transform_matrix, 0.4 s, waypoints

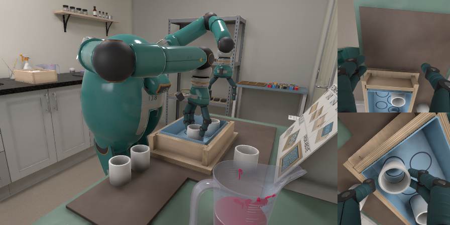R 393 -144 959, -1 0 -100, -83 56 1, 51, tips 0 -34 145, 12 35 147, -12 34 146. L 371 218 1010, 0 -1 -100, 100 0 0, 110, tips 0 64 146, 12 -63 147, -12 -63 147. Base. Camera 631 -789 1214, -46 84 -28, 87 48 3
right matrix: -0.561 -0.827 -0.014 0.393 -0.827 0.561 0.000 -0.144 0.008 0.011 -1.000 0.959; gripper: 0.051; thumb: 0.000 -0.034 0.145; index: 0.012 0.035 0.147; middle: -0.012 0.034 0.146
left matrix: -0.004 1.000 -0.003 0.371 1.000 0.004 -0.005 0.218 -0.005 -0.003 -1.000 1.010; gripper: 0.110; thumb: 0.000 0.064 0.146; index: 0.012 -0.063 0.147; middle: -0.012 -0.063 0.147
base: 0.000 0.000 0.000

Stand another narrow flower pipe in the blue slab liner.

right matrix: -0.561 -0.827 -0.011 0.392 -0.828 0.561 0.000 -0.144 0.006 0.010 -1.000 0.938; gripper: 0.036; thumb: 0.000 -0.015 0.140; index: 0.012 0.018 0.143; middle: -0.012 0.019 0.143
left matrix: -0.004 1.000 -0.003 0.371 1.000 0.003 -0.005 0.218 -0.005 -0.003 -1.000 1.010; thumb: 0.000 0.064 0.145
